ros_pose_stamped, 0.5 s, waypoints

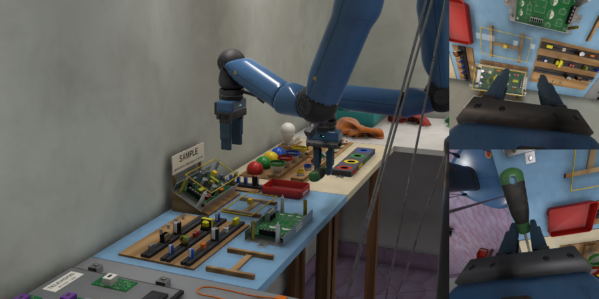R 326 -162 106, 0 0 -100, 100 8 0, 26. L 508 66 215, 0 0 -100, -9 100 0, 60. Base. Camera -392 1637 650, 49 -84 -24, -86 -50 -1
right_pose: {position: {x: 0.3255, y: -0.1620, z: 0.1060}, orientation: {x: -0.679, y: -0.734, z: -0.001, w: 0.001}}
right_gripper: {position: 0.0264}
left_pose: {position: {x: 0.5077, y: 0.0659, z: 0.2154}, orientation: {x: -0.044, y: 0.999, z: 0.002, w: 0.000}}
left_gripper: {position: 0.0600}
base: {forward: 0.0000, left: 0.0000, turn_left: 0.000}

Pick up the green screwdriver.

right_pose: {position: {x: 0.3861, y: -0.0727, z: 0.1416}, orientation: {x: -0.647, y: -0.706, z: -0.194, w: 0.213}}
right_gripper: {position: 0.0005}
left_pose: {position: {x: 0.5076, y: 0.0668, z: 0.2161}, orientation: {x: -0.044, y: 0.999, z: 0.002, w: 0.001}}
base: {forward: 0.0000, left: 0.0001, turn_left: 0.000}
